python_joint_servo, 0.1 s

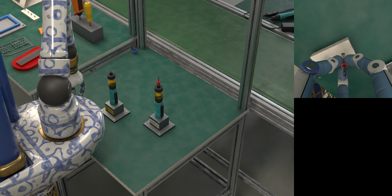R joints -50 37 4 134 -15 9 131, 249 259 806, 0 1 -100, 47 -88 0, 6, tips 0 -9 146, 10 6 146, -11 6 146. Torso joints 563. Base. Camera -393 -1131 2097, 45 61 -66, 79 -61 -3
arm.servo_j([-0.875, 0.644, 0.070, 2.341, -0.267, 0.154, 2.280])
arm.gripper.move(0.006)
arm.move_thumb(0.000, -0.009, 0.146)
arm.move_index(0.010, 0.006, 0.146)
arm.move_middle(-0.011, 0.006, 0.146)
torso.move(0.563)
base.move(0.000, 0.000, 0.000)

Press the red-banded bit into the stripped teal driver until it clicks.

arm.servo_j([-0.762, 0.491, 0.146, 2.371, -0.241, 0.283, 2.207])
arm.gripper.move(0.000)
arm.move_thumb(0.000, 0.005, 0.139)
arm.move_index(-0.007, -0.005, 0.135)
arm.move_middle(0.006, -0.003, 0.135)
